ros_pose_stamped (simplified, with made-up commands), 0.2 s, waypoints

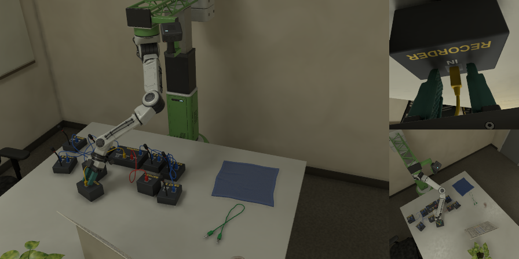R 916 -105 88, 59 -22 -78, 34 94 -1, 34. Base. Camera 2133 1022 1314, -79 -33 -51, -37 93 -3
pose: {position: {x: 0.9156, y: -0.1051, z: 0.0881}, orientation: {x: 0.162, y: 0.929, z: -0.062, w: 0.328}}
gripper: {position: 0.0339}
base: {forward: 0.0000, left: 0.0000, turn_left: 0.000}

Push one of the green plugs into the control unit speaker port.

pose: {position: {x: 0.9154, y: -0.1047, z: 0.0894}, orientation: {x: 0.162, y: 0.929, z: -0.062, w: 0.328}}
gripper: {position: 0.0357}
base: {forward: 0.0000, left: 0.0002, turn_left: 0.000}
